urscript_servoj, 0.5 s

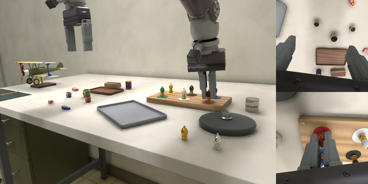R joints -5 71 9 40 -1 48 -16, 664 -143 44, 18 0 -98, -36 93 -6, 12. L joints 6 22 24 85 0 49 -6, 485 234 189, 0 0 -100, 0 100 0, 94. Torso joints 690. Camera 103 -427 188, 68 70 -21, 71 -71 -4
servoj([-0.0800, 1.2462, 0.1638, 0.7044, -0.0137, 0.8411, -0.2820]) # right
rq_move(222) # right
servoj([0.1063, 0.3865, 0.4194, 1.4844, -0.0001, 0.8509, -0.1062]) # left
rq_move(0) # left
set_torso([0.690])

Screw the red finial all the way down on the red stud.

servoj([-0.0753, 1.2500, 0.1604, 0.7006, 0.0044, 0.8478, 0.9092]) # right
rq_move(255) # right
